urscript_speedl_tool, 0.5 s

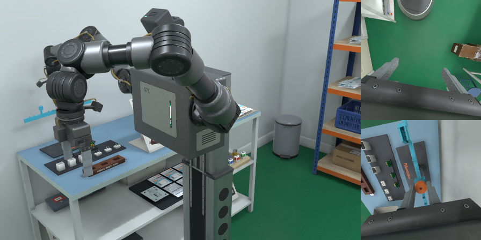R -658 667 1887, 0 100 0, -74 0 67, 29. L -280 471 876, 0 100 0, 64 0 -77, 110. Base. Camera 1703, -1 38 93, 100 2 0

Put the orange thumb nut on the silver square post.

speedl(in_tool([0.000, 0.000, 0.000, 0.00, 0.00, 1.22]), a=5) # right
rq_move(254) # right
speedl(in_tool([0.000, 0.000, 0.000, 0.00, 0.00, 0.00]), a=5) # left
rq_move(0) # left
set_base([0.000, 0.000, 0.000])
